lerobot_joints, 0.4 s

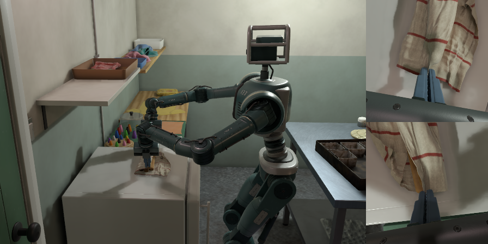R joints 77 19 -80 56 -88 78 115, 593 -85 58, -1 31 -95, 99 15 4, 2. L joints 64 38 -62 78 83 -83 -48, 552 184 57, 5 -34 -94, -99 -15 0, 2. Torso joints 407. Base. Camera 203 1672 773, 12 -94 -32, -99 -12 0
{"right_j1.pos": 77.3, "right_j2.pos": 19.0, "right_j3.pos": -79.9, "right_j4.pos": 56.3, "right_j5.pos": -88.0, "right_j6.pos": 78.2, "right_j7.pos": 115.4, "right_grip.pos": 1, "left_j1.pos": 64.0, "left_j2.pos": 37.9, "left_j3.pos": -62.2, "left_j4.pos": 77.9, "left_j5.pos": 82.6, "left_j6.pos": -82.8, "left_j7.pos": -47.8, "left_grip.pos": 2, "t1.pos": 407.3, "forward.pos": 0.0, "left.pos": 0.0, "turn_left.pos": 0.0}

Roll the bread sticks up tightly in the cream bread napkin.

{"right_j1.pos": 77.2, "right_j2.pos": 18.6, "right_j3.pos": -79.9, "right_j4.pos": 55.5, "right_j5.pos": -87.7, "right_j6.pos": 78.6, "right_j7.pos": 115.1, "right_grip.pos": 4, "left_j1.pos": 63.6, "left_j2.pos": 38.0, "left_j3.pos": -62.2, "left_j4.pos": 78.2, "left_j5.pos": 82.4, "left_j6.pos": -82.4, "left_j7.pos": -47.7, "left_grip.pos": 4, "t1.pos": 407.3, "forward.pos": 0.0, "left.pos": 0.0, "turn_left.pos": 0.0}
